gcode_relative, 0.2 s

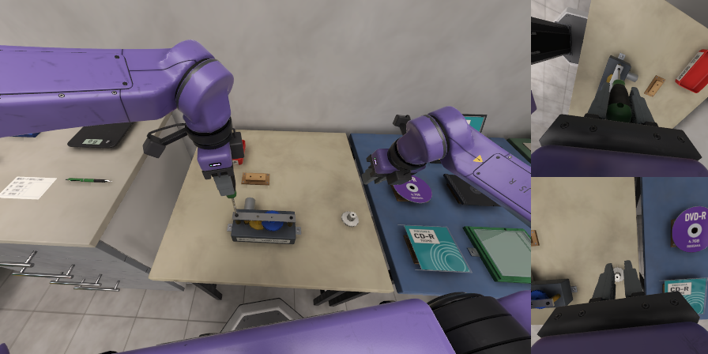R 404 -340 155, 30 -3 -95, -11 -99 0, 20. L 384 35 240, 1 -2 -100, 100 3 1, 35. Base. Head -8 52. Camera 124 -11 575, 61 -9 -79, -15 -99 0

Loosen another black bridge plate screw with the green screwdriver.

T2 G91 G1 X-1.6 Y0.1 Z0.5 A-0.1 B0.1 C16.9 S25.5
